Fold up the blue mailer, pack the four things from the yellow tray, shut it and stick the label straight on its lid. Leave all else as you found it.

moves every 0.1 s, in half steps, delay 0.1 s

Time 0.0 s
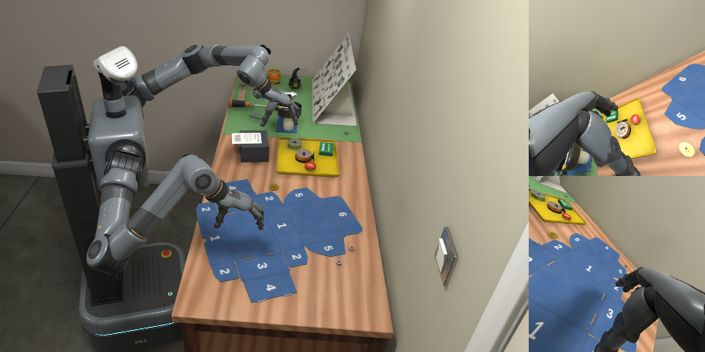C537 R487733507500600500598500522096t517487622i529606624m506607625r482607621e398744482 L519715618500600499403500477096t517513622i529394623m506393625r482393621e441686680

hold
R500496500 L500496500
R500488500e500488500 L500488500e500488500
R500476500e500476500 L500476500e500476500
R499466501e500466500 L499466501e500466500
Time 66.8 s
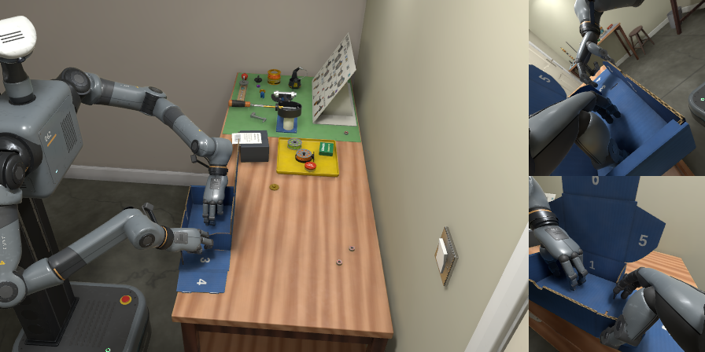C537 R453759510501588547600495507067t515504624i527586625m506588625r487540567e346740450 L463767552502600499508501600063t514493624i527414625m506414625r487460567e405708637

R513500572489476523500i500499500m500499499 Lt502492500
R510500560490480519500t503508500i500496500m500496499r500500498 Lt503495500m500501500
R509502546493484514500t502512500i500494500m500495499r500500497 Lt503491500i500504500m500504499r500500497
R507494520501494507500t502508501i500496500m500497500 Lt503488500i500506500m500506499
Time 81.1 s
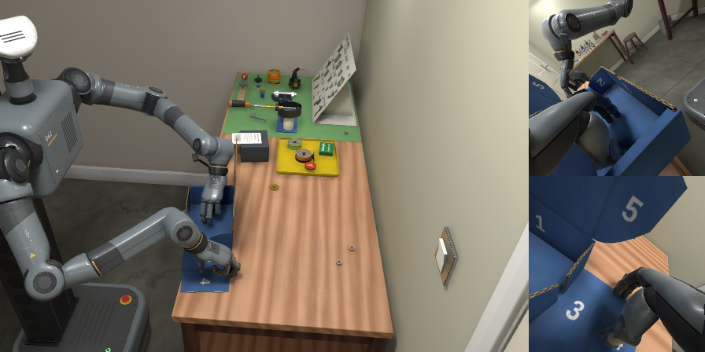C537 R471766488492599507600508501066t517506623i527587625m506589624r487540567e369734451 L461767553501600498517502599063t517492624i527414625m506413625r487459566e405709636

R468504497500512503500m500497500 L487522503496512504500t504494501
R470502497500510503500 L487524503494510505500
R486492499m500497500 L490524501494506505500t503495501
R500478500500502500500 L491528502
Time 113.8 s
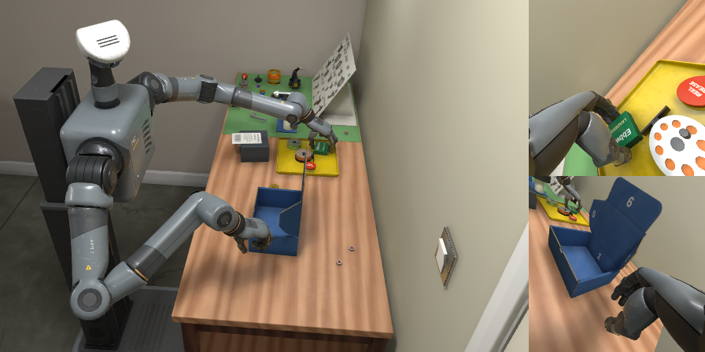C537 R498741489500600508592496540031t517523624i526571625m506570625r487540566e404728433 L564765656509599512402506519051t517487624i527420625m506419624r487460560e450702650

hold
L500470500r500499499
L499442499500502500500
L491436487500506500500
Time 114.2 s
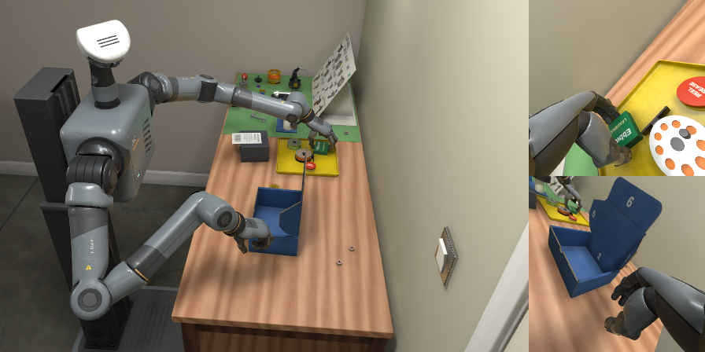C537 R498741489500600508592496540031t517523624i526571625m506570625r487540566e404728433 L564763656508599512402506519051t517487624i527420625m506419624r487460558e450701651

L478450469501514501500r500499499
L461464447501524501500
L449476427501534501500
L441482418503538503500e463470527
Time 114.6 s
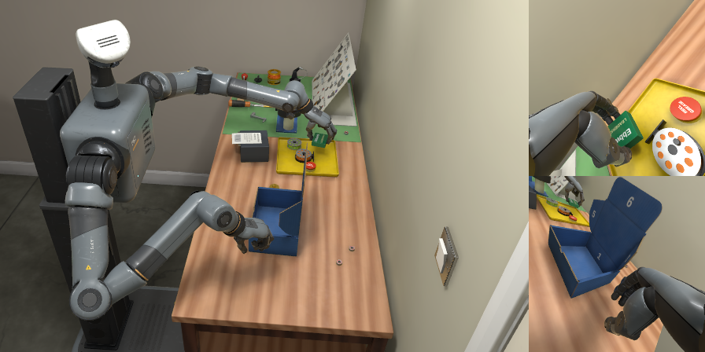C537 R498741489500600508592496540031t517523624i526571625m506570625r487540566e404728433 L560752649510599512405505530051t517487624i527420625m506419624r487458557e445695656

L441480418501538504500
L441482416501538504500
L443482414501538504500
L441484416501538504500
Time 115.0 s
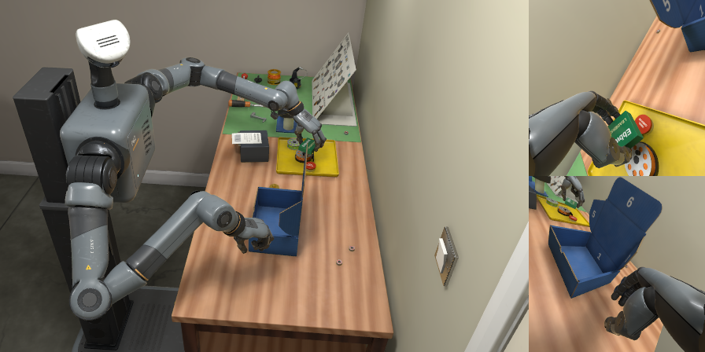C537 R498741489500600508592496540031t517523624i526571625m506570625r487540566e404728433 L547748631511599512417503556051t517487624i527420625m506419624r487458557e438689661

L441482416501540504500
L441482416501540504500
L441482416501538504500
L444482416501538501500
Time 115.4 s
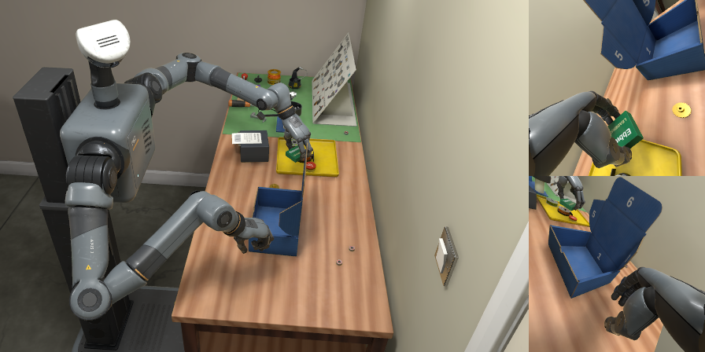C537 R498741489500600508592496540031t517523624i526571625m506570625r487540566e404728433 L532744610511599510440499580051t517487624i527420625m506419624r487458557e435686663

L449484415501538501500
L459490414503536503500
L469496413503534503500
L483500411501534501500e544526474
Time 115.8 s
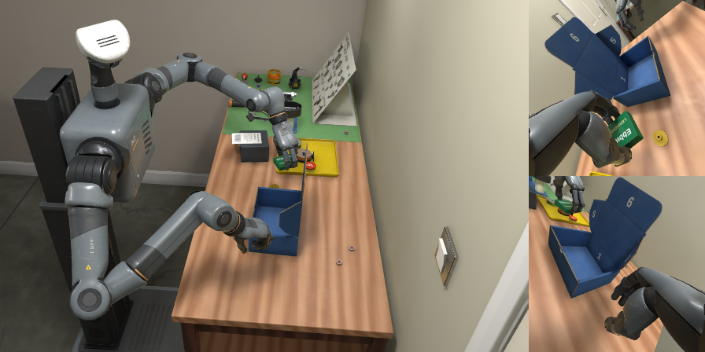C537 R498741489500600508592496540031t517523624i526571625m506570625r487540566e404728433 L522741591513599509464496593051t517487624i527420625m506419624r487458557e439688661

L490504410501534501500e555526465
L493504410504534502500
L491504409504532502500
L491506412503532500500
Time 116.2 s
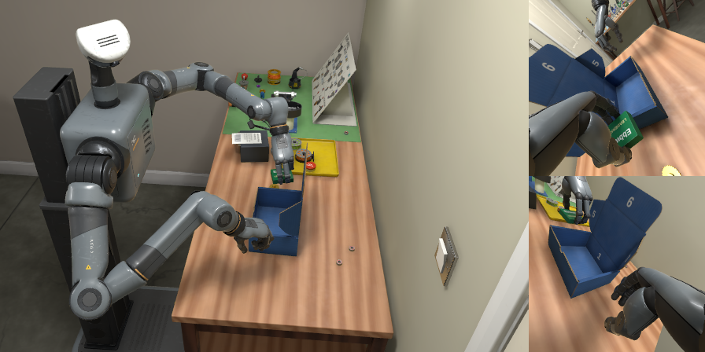C537 R498741489500600508592496540031t517523624i526571625m506570625r487540566e404728433 L520742574513599508486494599051t517487624i527420625m506419624r487458557e448693654

L491506412503532500500
L491504412503532500500
L492504419501530499500
L496502450500518500500
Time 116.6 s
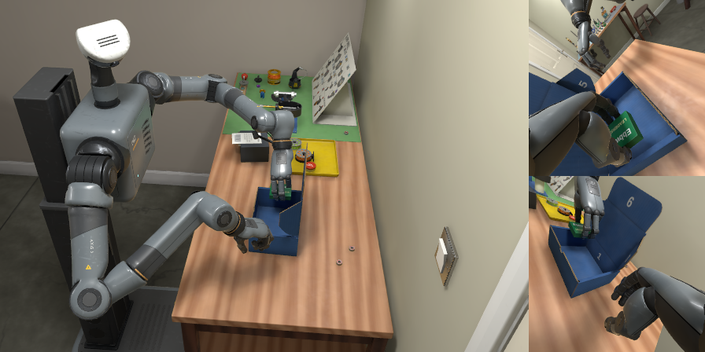C537 R498741489500600508592496540031t517523624i526571625m506570625r487540566e404728433 L518743554514599507511492599051t517487624i527420625m506419624r487458557e461698642

L497500484500506500500
hold
hold
hold
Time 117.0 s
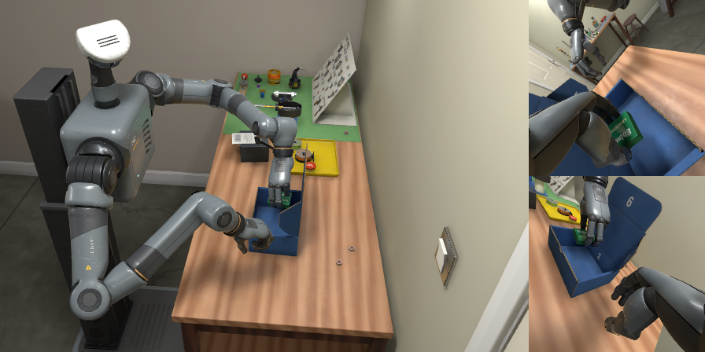C537 R498741489500600508592496540031t517523624i526571625m506570625r487540566e404728433 L518743548515599506519491598051t517487624i527420625m506419624r487458557e464699637

L501500499
L508514501496500501500
L521538503489500502500
L530554503486498502500
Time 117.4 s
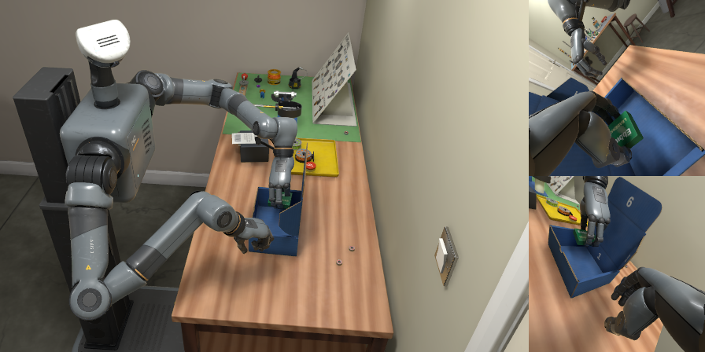C537 R498741489500600508592496540031t517523624i526571625m506570625r487540566e404728433 L519746548515599503519494598051t517487624i527420625m506419624r487458557e464701637

L531558502486498502500
L523550501489500502500
L508536501
L501526501
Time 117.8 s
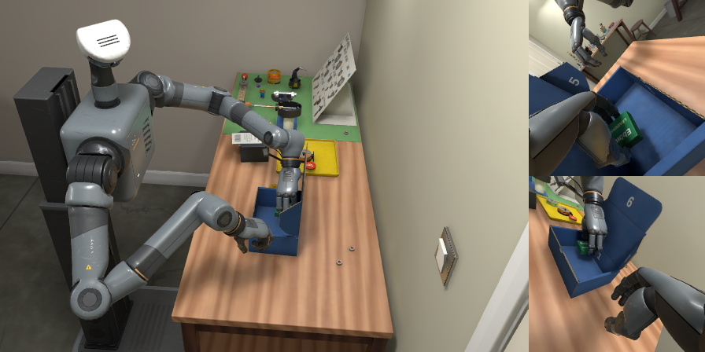C537 R498741489500600508592496540031t517523624i526571625m506570625r487540566e404728433 L524756548513599495518503598051t517487624i527420625m506419624r487458557e463706634

L500524500
L500526500
L500526500
L499520501
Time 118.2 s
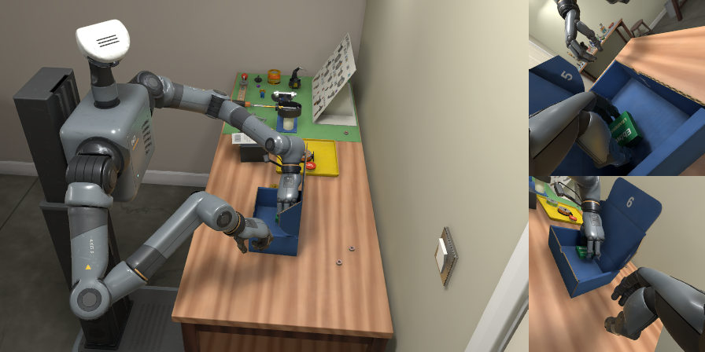C537 R498741489500600508592496540031t517523624i526571625m506570625r487540566e404728433 L525762548513599494518503598051t517487624i527420625m506419624r487458557e462708633

hold
L499502499
hold
hold
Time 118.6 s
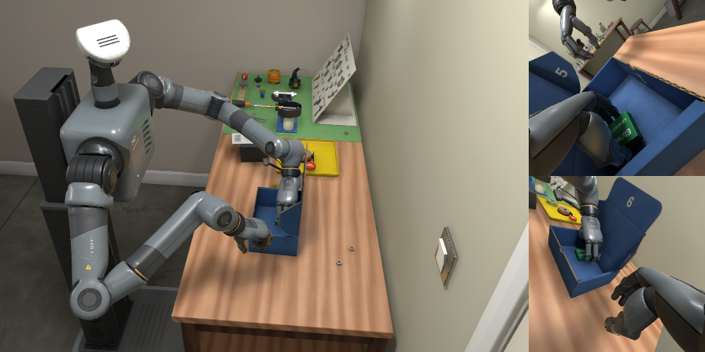C537 R498741489500600508592496540031t517523624i526571625m506570625r487540566e404728433 L524765548513599494518503598051t517487624i527420625m506419624r487458557e462710633

hold
hold
L499496501
hold
hold
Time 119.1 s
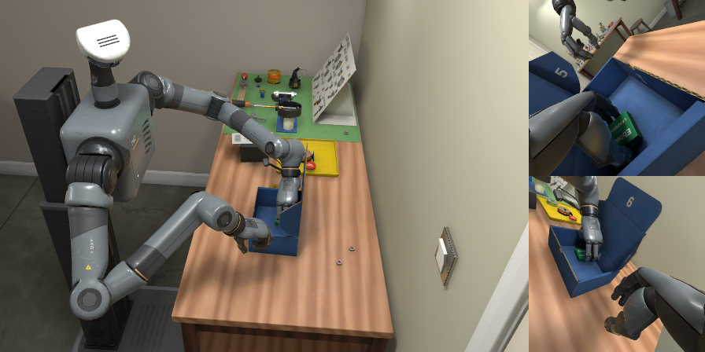C537 R498741489500600508592496540031t517523624i526571625m506570625r487540566e404728433 L524765548513599494518503598051t517487624i527420625m506419624r487458557e462709633

hold
Lt500496500i500502500m500502500
L500500500t501500500i500501500m500501500
Lt500501500i500499500m500499500
Lt500501500i500498500m500498500
Lt500502500i500497500m500497500
Lt500503500i500497500m500497500
Lm500498500r500500501
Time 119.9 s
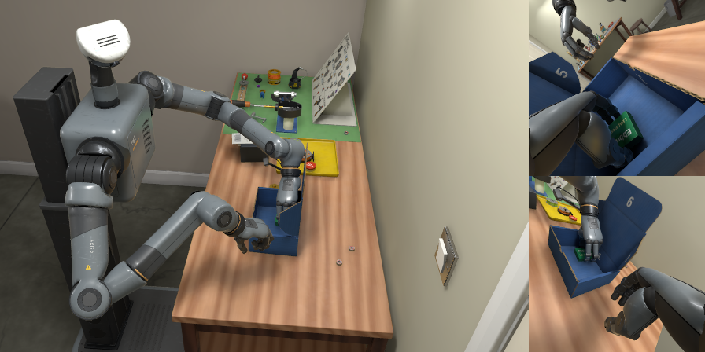C537 R498741489500600508592496540031t517523624i526571625m506570625r487540566e404728433 L524765548513599494518503598055t517489624i527417625m506417625r487458557e462709633

Lr500501505
hold
Lr500501505
L500494500r500501505
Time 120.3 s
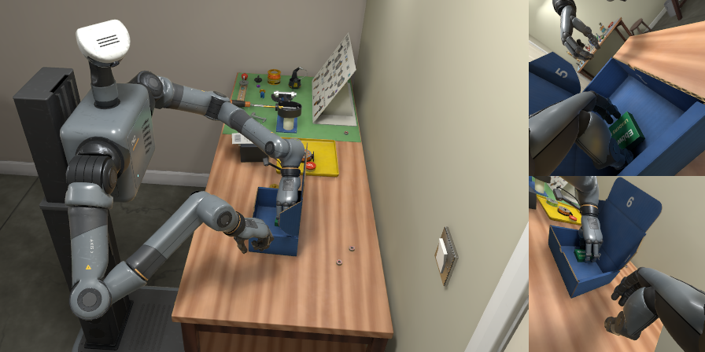C537 R498741489500600508592496540031t517523624i526571625m506570625r487540566e404728433 L524765548513599494518503598060t517491624i527416625m506415625r487459561e462709633

L500484500r500501505
L500474500
L499466501e505482509
L491454502e503476516
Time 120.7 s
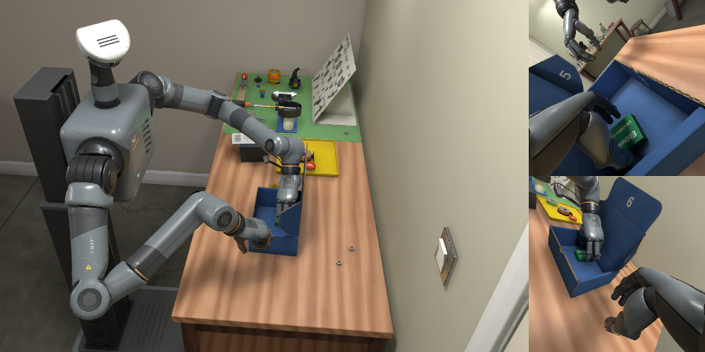C537 R498741489500600508592496540031t517523624i526571625m506570625r487540566e404728433 L524761548513599494519503598060t517491624i527416625m506415625r487460566e462708634

L480440502
L472434514500496500500
L470438532500490500500
L480456555499480501500
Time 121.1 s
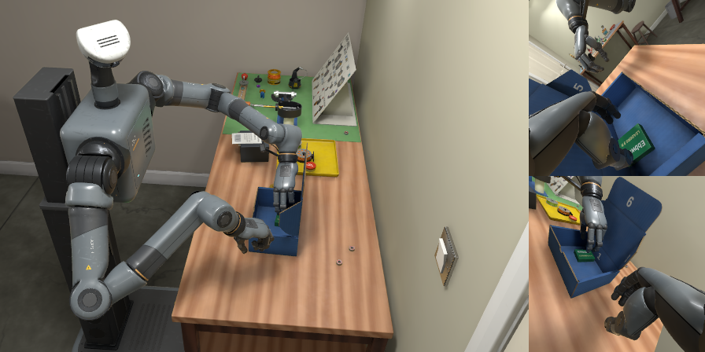C537 R498741489500600508592496540031t517523624i526571625m506570625r487540566e404728433 L521749549514599495517503598060t517491624i527416625m506415625r487460567e461703639

L496476581500468503500
L507492595501462501500
L510496598501462501500
L508494597501464501500
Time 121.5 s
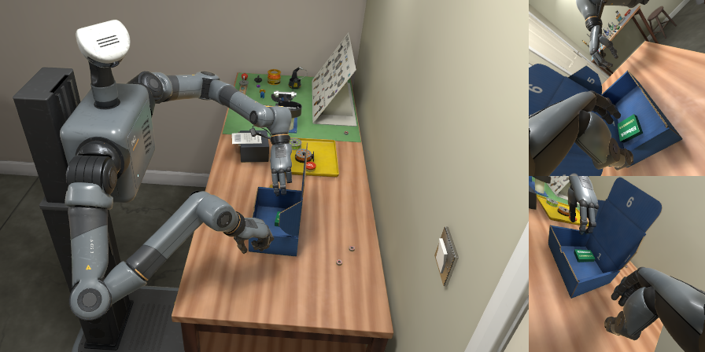C537 R498741489500600508592496540031t517523624i526571625m506570625r487540566e404728433 L519743566514599498496503600060t517491624i527415625m506415625r487460567e450697652

L508494597501464499500e441456545
L510496596501462499500e445452538
L511498597501462501500
L514504594501464501500
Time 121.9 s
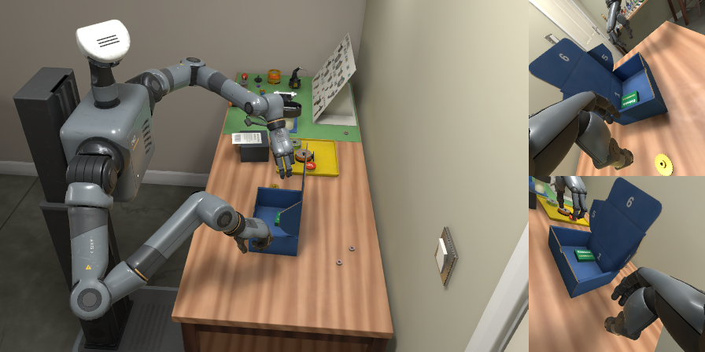C537 R498741489500600508592496540031t517523624i526571625m506570625r487540566e404728433 L520742587514599503468502595060t517491624i527415625m506415625r487460567e437688661

L517508589501464501500
L520514586501464501500
L519516585501466501500
L520516586501466501500
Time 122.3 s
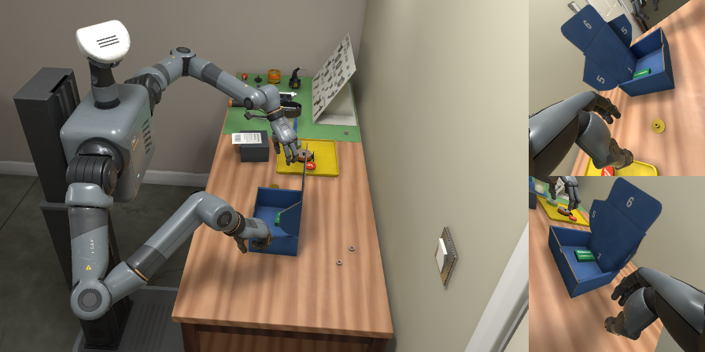C537 R498741489500600508592496540031t517523624i526571625m506570625r487540566e404729433 L524744609511599507440501580060t517491624i527415625m506415625r487460567e428681666

L522516585501466501500
L522516585503466500500
L520516583503466500500
L520516583500466500500
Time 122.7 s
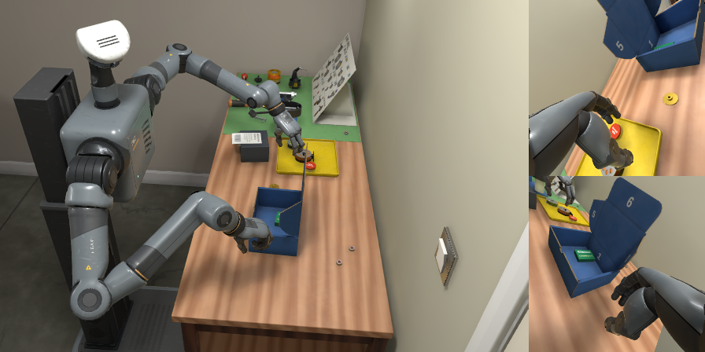C537 R498741489500600508592496540031t517523624i526571625m506570625r487540566e404728433 L529747626508599510424500565060t517491624i527415625m506415625r487460567e426679666

L519518585500466500500
L520516586501464501500
L520516586501464501500
L520516583503466500500e506512498
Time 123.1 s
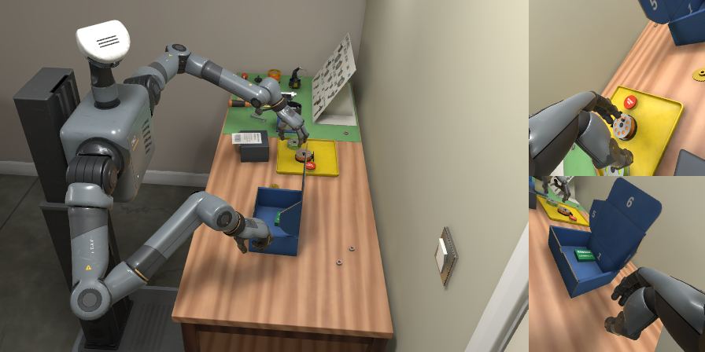C537 R498741489500600508592496540031t517523624i526571625m506570625r487540566e404728433 L533750645505599512409499542060t517491624i527415625m506415625r487460567e425680666

L520518583503466500500e510514496
L517512565501474501500
L508506530501488501500
hold
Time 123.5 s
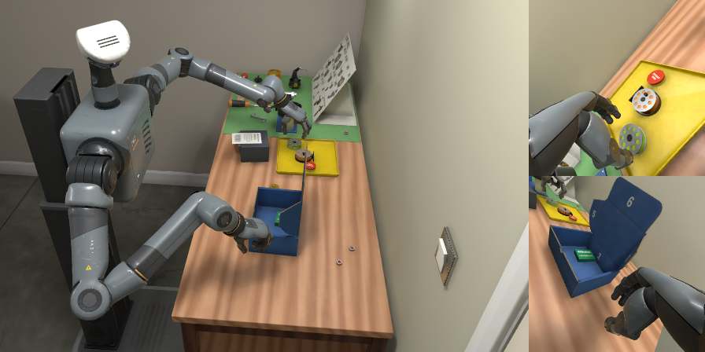C537 R498741489500600508592496540031t517523624i526571625m506570625r487540566e404729433 L537754662500599513402498519060t517491624i527415625m506415625r487460567e427683666

hold
hold
hold
L500516497t500503500i500497500m500497500
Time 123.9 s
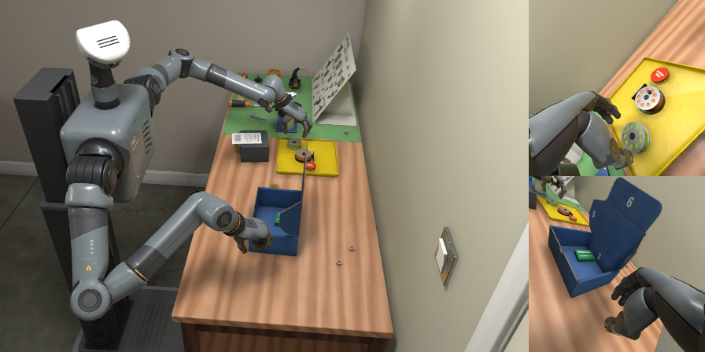C537 R498741489500600508592496540031t517523624i526571625m506570625r487540566e405729433 L537753663500599514402498518060t517491624i527415625m506415625r487460567e427684666

L498530494t500507500i501493500m500493500
L498534494
L499530496
L499526499
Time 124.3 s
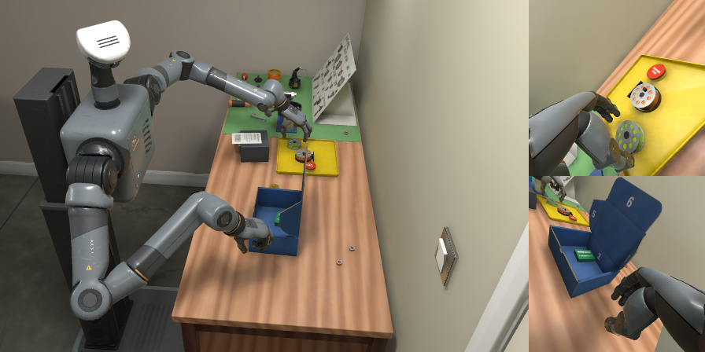C537 R498741489500600508592496540031t517523624i526571625m506570625r487540566e405729433 L537759662500599514402498518071t517497624i528410625m506410625r487460567e428687665

L499522499
L499522499
L500520500
L500512500
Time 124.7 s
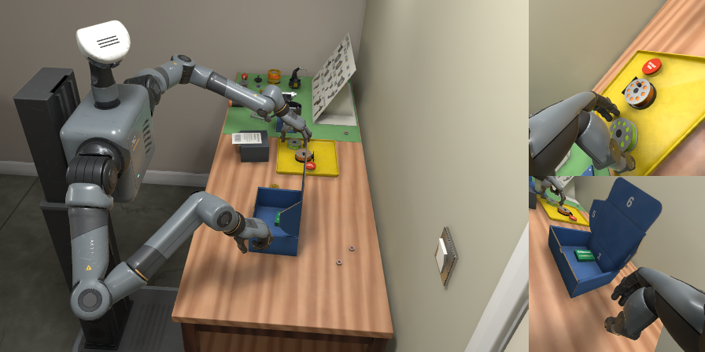C537 R498741489500600508592496540031t517523624i526571625m506570625r487540566e405729433 L537764662500599514402498518073t517498624i528409625m506408625r487460567e428690664

hold
hold
Lt500497500i500502500m500503500
Lt500492500i499508500m500508500
Lt500488500i499511500m500512500
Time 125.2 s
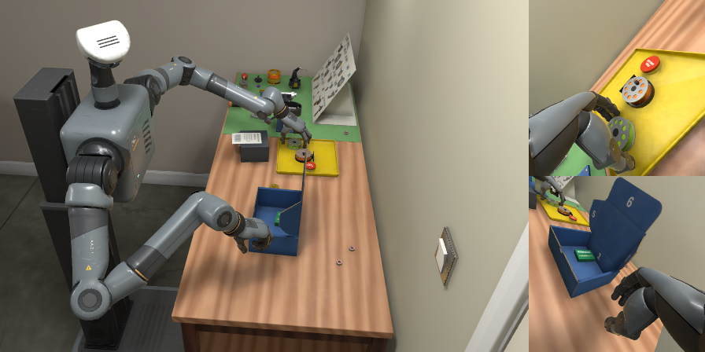C537 R498741489500600508592496540031t517523624i526571625m506570625r487540566e405729433 L537765661501599514402498518071t517497624i528410625m506410625r487460567e428691664

Lt500489500i499511500m500512500
Lt499500500i500501500m500501500
Lt500497500i500500499m500500499r500499499
Lt500491499i500502499m500502499r500500497
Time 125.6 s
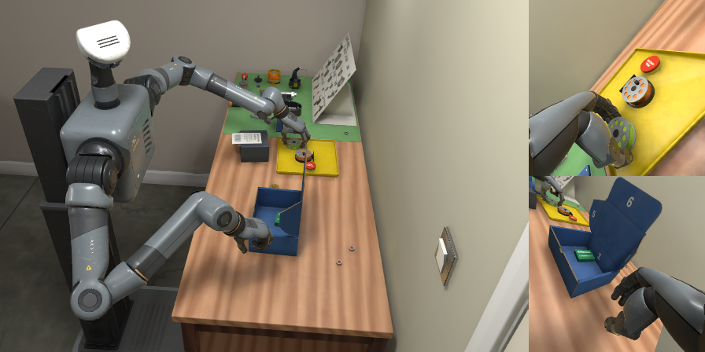C537 R498741489500600508592496540031t517523624i526571625m506570625r487540566e405729433 L537765662500599514402498518056t517490624i527418625m506418625r487460567e428691664

Lt501487499i500505500m500506499
L500500500r500500497
Lt501488499i499509500m500509499r500500497
Lr500500497
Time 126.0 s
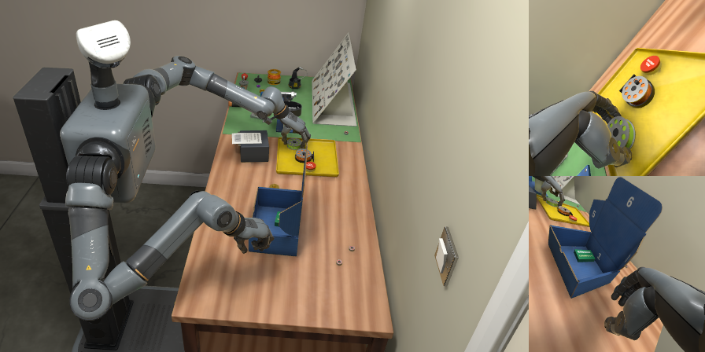C537 R498741489500600508592496540031t517523624i526571625m506570625r487540566e405729433 L537765662500599514402498518053t517487624i527418625m506418624r487460563e428691664

Lt501487499r500500497
Li499507499r500500497
hold
Lr500499498
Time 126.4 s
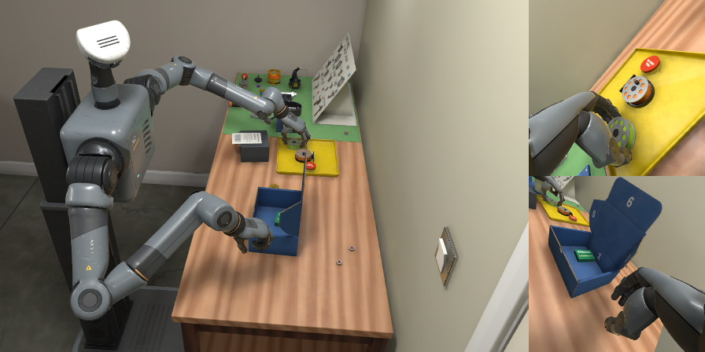C537 R498741489500600508592496540031t517523624i526571625m506570625r487540566e405729433 L537765662501599514402498518052t517488624i527420625m506420625r487460559e428691664

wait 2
L500470500r500499499
L499442499
L497436484499506499500
L491448465500514500500
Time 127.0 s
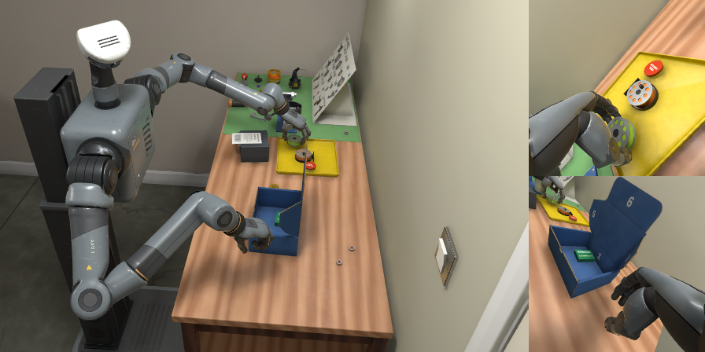C537 R498741489500600508592496540031t517523624i526571625m506570625r487540566e405729433 L537758661501599514402498519052t517488624i527420625m506420625r487458557e427685666

L485464438500524500500
L482474417500534500500
L479480407500538500500
L479480407500538500500
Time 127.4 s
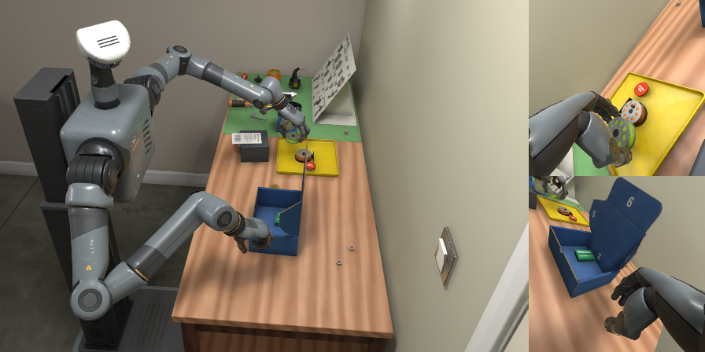C537 R498741489500600508592496540031t517523624i526571625m506570625r487540566e405729433 L534751649503599514406498535052t517488624i527420625m506420625r487458557e425681666

L477480405500538500500
L477480405500538500500
L477480405499538501500
L479480407499538501500
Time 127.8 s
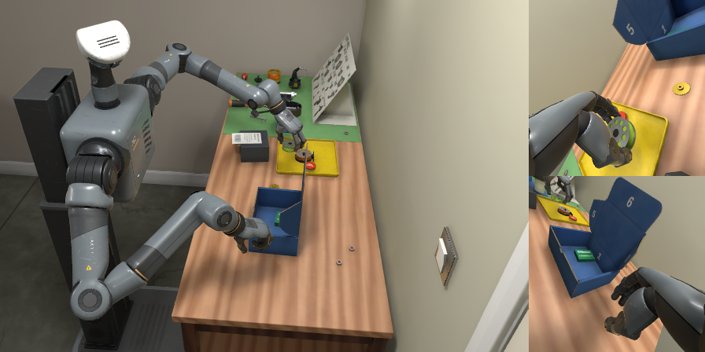C537 R498741489500600508592496540031t517523624i526571625m506570625r487540566e405729433 L529747628507599513420498561052t517488624i527420625m506420625r487458557e426679666

L479480407501538501500e523510493
Re498502504 L477482405501538501500e527514492
L479484407499538501500e532522488
L480486408499538501500e535528485
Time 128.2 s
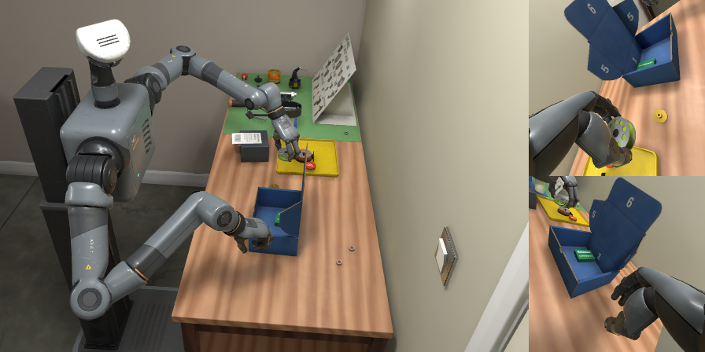C537 R498741489500600508592496540031t517523624i526571625m506570625r487540566e404729433 L524742605510599511444497583052t517488624i527420625m506420625r487458557e432683664

L484490410500536500500e539530481
L488496411500534500500
L491500412500534500500
L493504413500534500500
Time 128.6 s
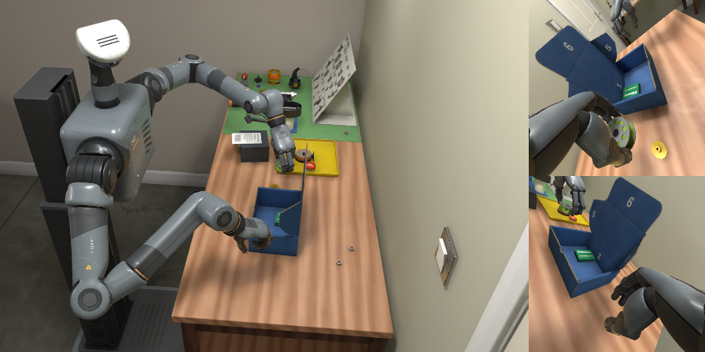C537 R498741489500600508592496540031t517523624i526571625m506570625r487540566e404729433 L521741585512599508469497595052t517488624i527420625m506420625r487458557e442690659

L491506414500534500500
L491504414500532500500
L492504416500532500500
L492504416500534500500
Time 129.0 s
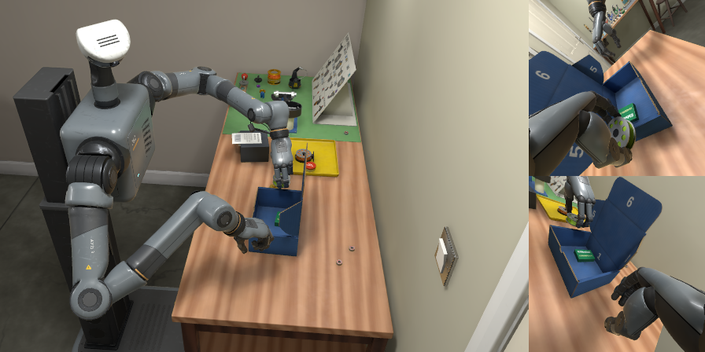C537 R498741489500600508592496540031t517523624i526571625m506570625r487540566e404729433 L519742566514599505494496600052t517488624i527420625m506420625r487458557e453697649

L492506416500532500500
L494504420500530500500
L496502450500520500500
L497500484
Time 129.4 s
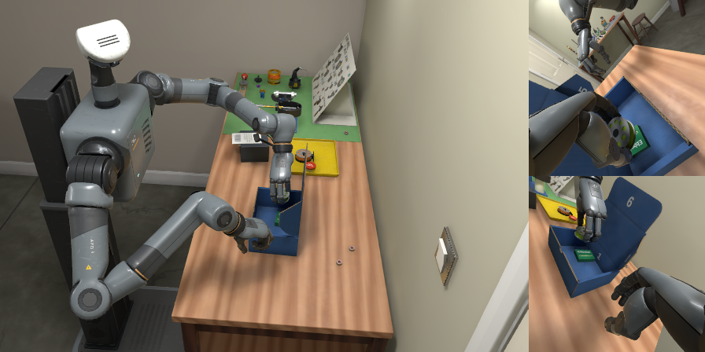C537 R498741489500600508592496540031t517523624i526571625m506570625r487540566e404729433 L518743550514599502516496599052t517488624i527420625m506420625r487458557e462700640

hold
hold
hold
hold
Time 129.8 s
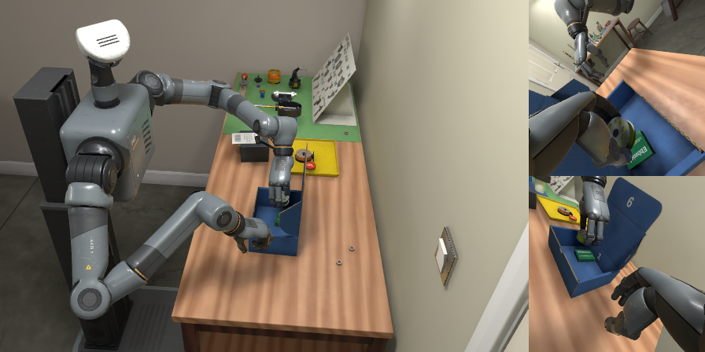C537 R498741489500600508592496540031t517523624i526571625m506570625r487540566e404729433 L518743548514599501518496598052t517488624i527420625m506420625r487458557e463700638

L518522500
L535544501
L533548501
L521542500
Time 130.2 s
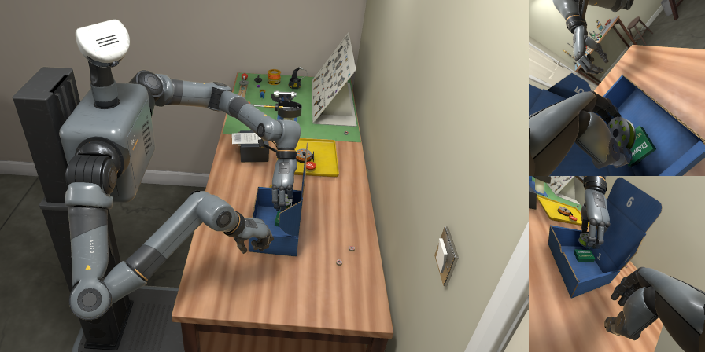C537 R498741489500600508592496540031t517523624i526571625m506570625r487540566e404729433 L523749548514599501518496598052t517488624i527420625m506420625r487458557e464703635

L510536499
L503532500
L497530500
L499528501e499504501
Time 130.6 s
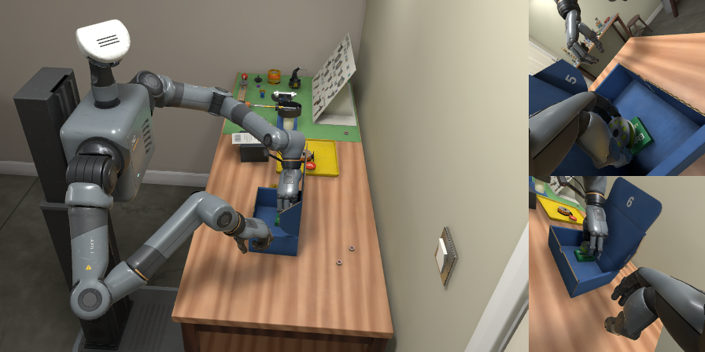C537 R498741489500600508592496540031t517523624i526571625m506570625r487540566e404729433 L525757548514599501518496598052t517488624i527420625m506420625r487458557e464705633

L501518501
hold
L499498499
hold
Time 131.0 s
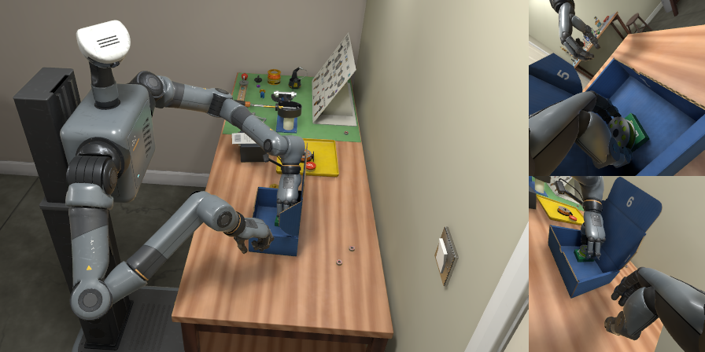C537 R498741489500600508592496540031t517523624i526571625m506570625r487540566e404729433 L525761548514599501518496598052t517488624i527420625m506420625r487458557e464706633

hold
hold
Lt501493500i500503500m500503500
Lt501500500i500501500m500501500
Lt500501500i500499500m500499500
